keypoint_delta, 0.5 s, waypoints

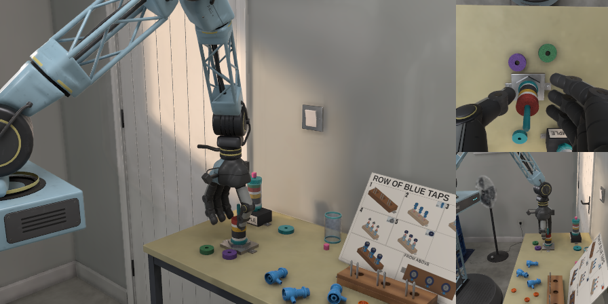R -3 562 1437, -1 100 1, -68 -2 74, 54, tips 0 -40 176, 30 38 178, 0 38 178, -30 37 178. Camera 1387, -1 25 97, 100 2 0

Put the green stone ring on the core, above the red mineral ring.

R430536477483499483523499520t500499500i500500500m500500500r500500500
